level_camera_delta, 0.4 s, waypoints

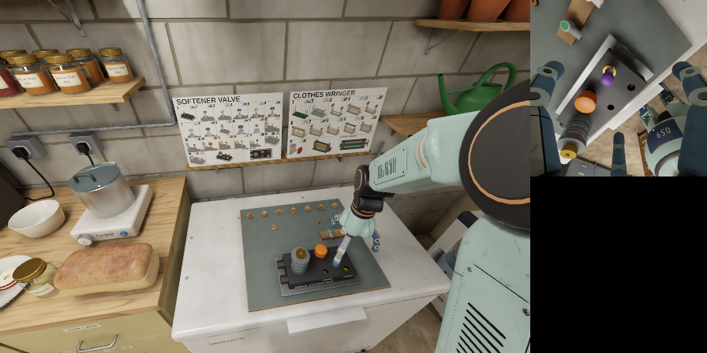R 254 563 366, 0 100 0, 32 0 -95, 141, tips 0 -79 147, 67 39 147, -68 40 147. Base. Camera 704, 0 63 78, 100 0 0

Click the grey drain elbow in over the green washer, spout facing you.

R499501510500500500464t500514500i482489500m517489500 B500500500
